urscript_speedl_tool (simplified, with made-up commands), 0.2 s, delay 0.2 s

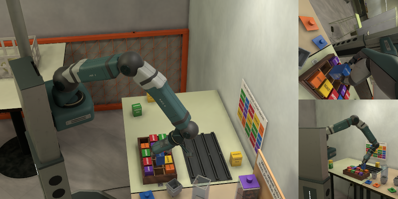R 28 1198 1176, -4 90 44, -99 4 -17, 22, tips 15 21 124, 15 72 125, 6 44 66. Base. Camera 1356, -1 60 80, 100 2 0

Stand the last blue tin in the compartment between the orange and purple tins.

speedl(in_tool([0.010, 0.000, 0.014, -0.01, 0.01, 0.01]), a=5)
rq_move(238)
set_thumb([0.000, 0.000, 0.000])
set_index([0.000, 0.000, 0.000])
set_middle([0.000, 0.000, 0.000])
set_base([0.000, 0.000, 0.00])
